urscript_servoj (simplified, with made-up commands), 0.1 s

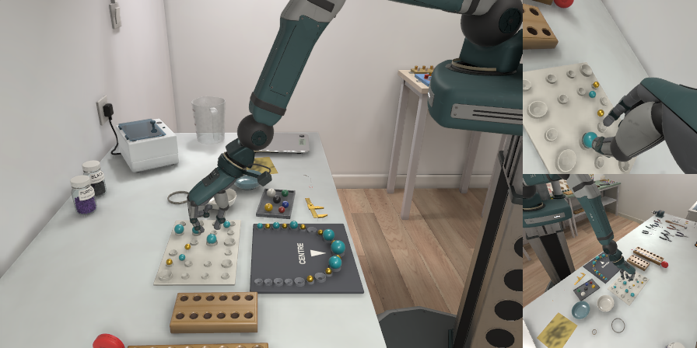R joints -34 67 89 -13 -8, 567 350 55, 5 -7 -100, 76 65 -1, 10, tips 15 29 124, 16 65 125, 6 43 74. Torso joints 769. Camera 172 1036 570, 33 -83 -44, -93 -36 -1
servoj([-0.5870, 1.1610, 1.5610, -0.2232, -0.1433])
rq_move(228)
set_thumb([0.015, 0.029, 0.124])
set_index([0.016, 0.065, 0.125])
set_middle([0.006, 0.043, 0.074])
set_torso([0.769])

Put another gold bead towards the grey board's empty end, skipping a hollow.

servoj([-0.5866, 1.2132, 1.4370, -0.1543, -0.0389])
rq_move(227)
set_index([0.015, 0.064, 0.125])
